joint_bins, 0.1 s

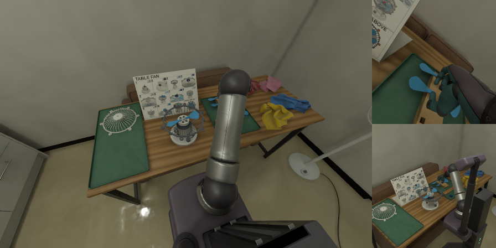R joints 28 51 -17 76 68 36 -84, 622 -335 63, 6 -1 -100, 100 -4 6, 10, tips 18 30 106, 18 65 108, 6 43 74, -10 40 66, -21 39 60. Torso joints 628. Base. Camera 15 129 706, 59 -18 -79, -30 -95 0

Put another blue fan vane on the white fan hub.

128 128 128 128 128 128 128 26 128 128 128 128 128 128 128 128 128 128 128 128 128 128 128 128 128 128 128
